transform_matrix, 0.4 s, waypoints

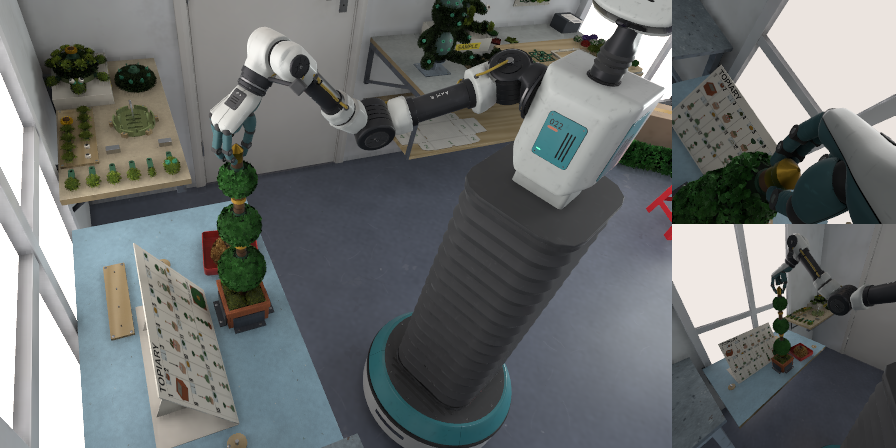R 589 -441 563, 0 0 -100, 100 8 0, 18, tips 14 30 124, 24 62 125, 7 64 125, -10 40 63, -21 40 56. Base. Camera 1036 241 1197, -53 -46 -71, -73 68 11
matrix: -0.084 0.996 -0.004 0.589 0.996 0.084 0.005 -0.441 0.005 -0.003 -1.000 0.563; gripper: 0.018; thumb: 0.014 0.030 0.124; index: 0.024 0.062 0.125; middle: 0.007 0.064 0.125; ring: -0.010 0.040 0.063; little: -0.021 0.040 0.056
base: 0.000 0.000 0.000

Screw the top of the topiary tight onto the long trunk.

matrix: 0.610 0.793 -0.001 0.590 0.793 -0.610 0.004 -0.441 0.002 -0.003 -1.000 0.563; gripper: 0.003; thumb: 0.019 0.054 0.116; index: 0.022 0.050 0.122; middle: 0.005 0.052 0.120; ring: -0.010 0.041 0.058; little: -0.021 0.040 0.053
